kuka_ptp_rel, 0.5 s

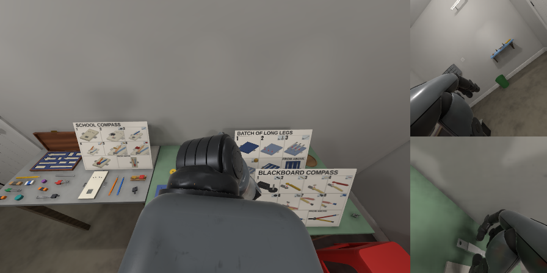R joints -28 12 53 74 -18 -62 49, -93 -704 23, -45 13 -88, -28 -96 1, 12, tips 18 26 108, 26 66 109, 6 44 75, -13 40 67. L joints -22 28 -2 126 -7 -47 35, 498 383 239, 39 15 -91, -89 -19 -42, 96, tips 17 13 122, 29 -106 123, 6 -107 125, -18 -107 121. Torso joints 785. Base. Head -85 45. Camera 57 -81 762, 6 -70 -71, -100 -9 0

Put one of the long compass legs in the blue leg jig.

R: PTP_REL {A1 0.68, A2 0.47, A3 -0.41, A4 -3.20, A5 -0.79, A6 2.13, A7 1.45}
R: GRIP(12.2)
